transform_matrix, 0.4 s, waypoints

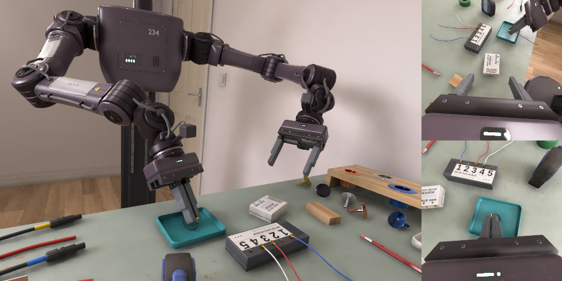R 631 79 22, 51 31 -80, 51 -86 0, 3. L 571 334 98, 34 -58 -74, -86 -51 1, 79. Camera 1039 -36 263, -93 32 -21, 31 95 8
right matrix: 0.687 0.514 0.514 0.631 0.412 -0.858 0.308 0.079 0.599 0.001 -0.800 0.022; gripper: 0.003
left matrix: 0.382 -0.860 0.338 0.571 -0.637 -0.510 -0.578 0.334 0.670 0.006 -0.743 0.098; gripper: 0.079

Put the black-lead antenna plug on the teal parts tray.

right matrix: 0.687 0.514 0.514 0.631 0.412 -0.858 0.308 0.078 0.599 0.000 -0.801 0.022; gripper: 0.014
left matrix: 0.382 -0.860 0.339 0.571 -0.637 -0.510 -0.578 0.334 0.670 0.005 -0.742 0.098
